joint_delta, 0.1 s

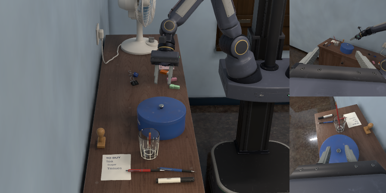R joints 67 1 13 106 41 32 101, 395 -546 1002, 69 -13 -71, -18 -98 0, 42. L joints -12 0 -12 120 75 60 67, 403 56 1147, 32 -94 -13, -94 -34 9, 110. Torso joints 457. Camera 2080 -631 1925, -86 1 -51, 1 100 -1

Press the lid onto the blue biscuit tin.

done
